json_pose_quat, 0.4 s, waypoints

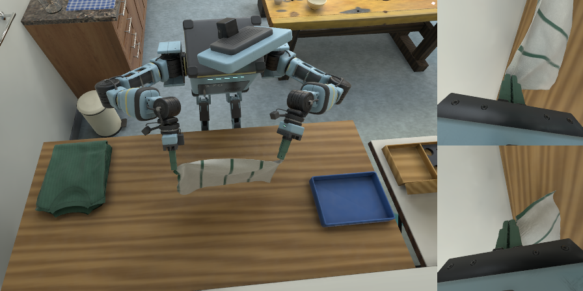R 624 -244 350, 72 -1 -69, -69 -3 -72, 2. L 623 147 347, 72 -36 -59, -66 -7 -75, 2. Base. Camera 1017 -134 1172, -49 6 -87, 11 99 1
{"right": {"position": [0.624, -0.244, 0.350], "rotation": [0.271, -0.657, 0.643, -0.286], "gripper": 0.002}, "left": {"position": [0.623, 0.147, 0.347], "rotation": [0.161, -0.599, 0.662, -0.421], "gripper": 0.002}, "base": [0.000, 0.000, 0.000]}

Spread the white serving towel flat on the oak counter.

{"right": {"position": [0.661, -0.217, 0.343], "rotation": [0.264, -0.659, 0.637, -0.301], "gripper": 0.003}, "left": {"position": [0.661, 0.178, 0.342], "rotation": [0.163, -0.601, 0.655, -0.428], "gripper": 0.000}}
